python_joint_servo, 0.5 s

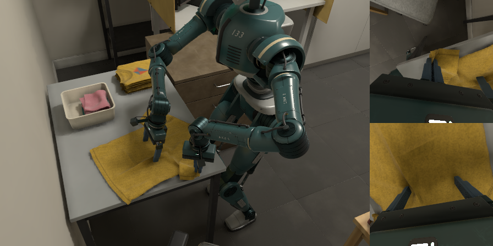R joints 63 -2 -86 71 50 -82 73, 479 84 17, 24 0 -97, 3 -100 1, 110. L joints 80 65 -107 121 72 -70 116, 353 267 38, 0 -1 -100, 84 -55 0, 3. Torso joints 391. Base. Camera 694 967 988, -28 -68 -68, -92 38 0
right.servo_j([1.108, -0.041, -1.506, 1.241, 0.867, -1.434, 1.278])
right.gripper.move(0.110)
left.servo_j([1.392, 1.128, -1.866, 2.105, 1.262, -1.220, 2.032])
left.gripper.move(0.003)
torso.move(0.391)
base.move(0.000, 0.000, 0.000)

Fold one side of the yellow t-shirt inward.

right.servo_j([1.089, 0.019, -1.509, 1.342, 0.852, -1.474, 1.346])
left.servo_j([1.385, 1.112, -1.866, 2.135, 1.243, -1.228, 2.052])
